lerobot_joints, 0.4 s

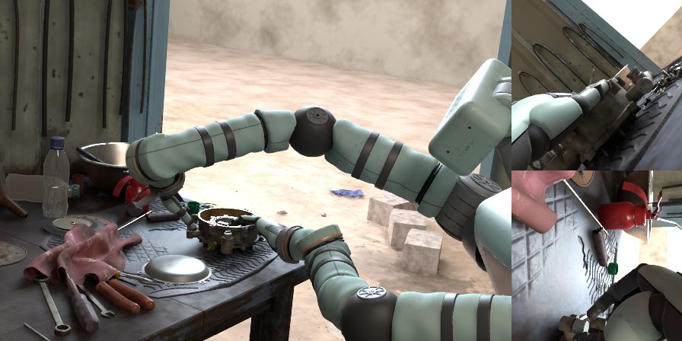R joints 135 58 -123 56 149 -146 138, 643 -418 49, -60 -11 -79, 17 -98 1, 9, tips 12 24 105, 13 54 105, 5 36 62. L joints 112 -1 -73 72 19 -45 86, 531 -369 14, 35 -56 -75, -40 64 -66, 11, tips 58 -74 73, 25 -96 99, 4 -100 106. Torso joints 19. Camera 803 1079 545, -18 -95 -25, -98 16 9
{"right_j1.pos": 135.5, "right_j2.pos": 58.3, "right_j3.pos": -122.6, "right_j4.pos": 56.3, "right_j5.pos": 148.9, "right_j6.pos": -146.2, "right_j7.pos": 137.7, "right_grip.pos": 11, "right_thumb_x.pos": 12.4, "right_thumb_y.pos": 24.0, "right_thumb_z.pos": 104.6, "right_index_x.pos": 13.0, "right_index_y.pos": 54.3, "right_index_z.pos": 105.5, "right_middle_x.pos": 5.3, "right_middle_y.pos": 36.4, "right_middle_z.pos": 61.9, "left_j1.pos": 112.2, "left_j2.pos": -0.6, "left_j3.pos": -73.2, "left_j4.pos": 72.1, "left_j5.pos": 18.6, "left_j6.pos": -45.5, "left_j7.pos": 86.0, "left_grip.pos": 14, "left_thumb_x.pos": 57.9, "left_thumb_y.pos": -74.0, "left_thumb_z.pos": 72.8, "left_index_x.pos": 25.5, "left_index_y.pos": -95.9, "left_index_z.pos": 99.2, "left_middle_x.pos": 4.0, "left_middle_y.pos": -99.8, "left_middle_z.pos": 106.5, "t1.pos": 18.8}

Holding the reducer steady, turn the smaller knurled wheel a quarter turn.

{"right_j1.pos": 135.3, "right_j2.pos": 58.3, "right_j3.pos": -122.5, "right_j4.pos": 56.0, "right_j5.pos": 148.8, "right_j6.pos": -146.2, "right_j7.pos": 137.5, "right_grip.pos": 0, "right_thumb_x.pos": 13.5, "right_thumb_y.pos": 35.3, "right_thumb_z.pos": 102.0, "right_index_x.pos": 14.6, "right_index_y.pos": 44.4, "right_index_z.pos": 102.4, "right_middle_x.pos": 5.4, "right_middle_y.pos": 36.5, "right_middle_z.pos": 57.9, "left_j1.pos": 112.6, "left_j2.pos": -0.9, "left_j3.pos": -74.1, "left_j4.pos": 71.1, "left_j5.pos": 20.5, "left_j6.pos": -45.4, "left_j7.pos": 85.3, "left_grip.pos": 0, "left_thumb_x.pos": 57.9, "left_thumb_y.pos": -74.0, "left_thumb_z.pos": 72.8, "left_index_x.pos": 25.5, "left_index_y.pos": -83.0, "left_index_z.pos": 102.9, "left_middle_x.pos": 3.1, "left_middle_y.pos": -98.0, "left_middle_z.pos": 106.9, "t1.pos": 18.3}
